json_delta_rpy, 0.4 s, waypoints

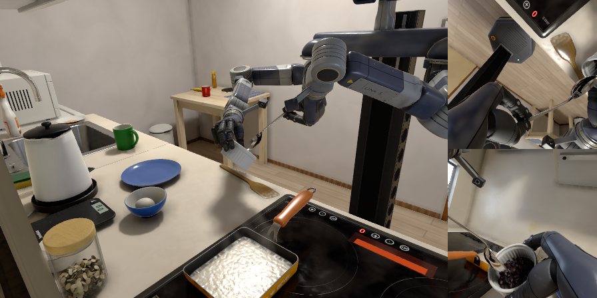R 628 -130 137, 44 61 -66, 74 17 65, 79, tips 14 -1 126, 23 94 126, 6 92 125, -10 43 56, -22 42 51. L 488 -62 225, -29 -93 -23, 42 -34 84, 0, tips 15 -39 123, 24 -50 126, 7 -50 125, -10 -43 55, -22 -42 51. Camera 1151 387 447, -63 -68 -38, -72 69 -6

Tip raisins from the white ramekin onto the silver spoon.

{"right": {"position": {"x": 0.9, "y": -0.5, "z": 1.7}, "rotation": {"roll": -1.3, "pitch": -4.3, "yaw": -0.1}, "grip": 0.67, "thumb": {"thumb_x": 3.1, "thumb_y": 46.6, "thumb_z": -4.8}, "index": {"index_x": -1.0, "index_y": -23.7, "index_z": 0.0}, "middle": {"middle_x": -0.3, "middle_y": -22.9, "middle_z": -3.9}, "ring": {"ring_x": -0.1, "ring_y": 0.3, "ring_z": -0.5}, "little": {"little_x": 0.6, "little_y": -0.5, "little_z": 0.4}}, "left": {"position": {"x": 17.3, "y": -5.2, "z": -22.9}, "rotation": {"roll": 0.3, "pitch": -0.5, "yaw": 0.3}, "thumb": {"thumb_x": 2.8, "thumb_y": -38.2, "thumb_z": -22.1}, "index": {"index_x": -7.3, "index_y": 21.7, "index_z": -11.0}, "middle": {"middle_x": -2.9, "middle_y": 19.9, "middle_z": -13.3}, "ring": {"ring_x": -0.1, "ring_y": -0.2, "ring_z": -0.3}, "little": {"little_x": 0.3, "little_y": 0.0, "little_z": 0.0}}}
